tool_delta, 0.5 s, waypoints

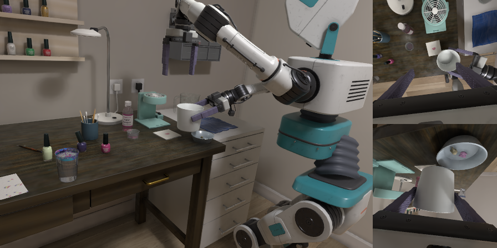R 48 327 1137, -87 41 -27, 30 0 -95, 110. L -17 144 1109, 0 100 0, 77 0 64, 128. Camera 438, 3 31 95, 100 -10 0

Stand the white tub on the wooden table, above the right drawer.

R492581567484500493499
